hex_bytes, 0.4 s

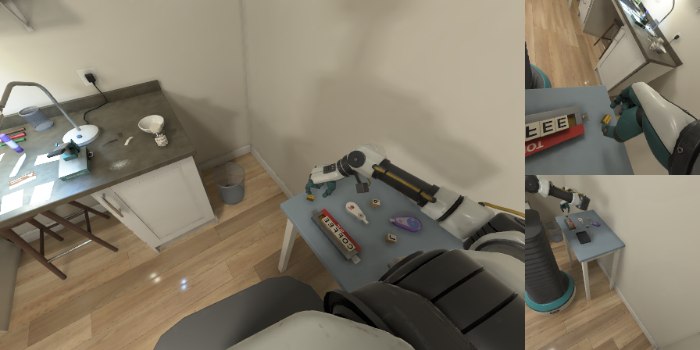R 195 601 418, 0 100 0, -98 0 21, 22, tips 15 21 124, 15 73 125, 7 43 74, -10 40 66, -22 39 60. Base. Head -23 50. Camera 1519, 0 77 64, 100 0 0

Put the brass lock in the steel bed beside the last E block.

71D8889167F77FFA4EC41800800800800800800800800800800800800800800800800800800800800
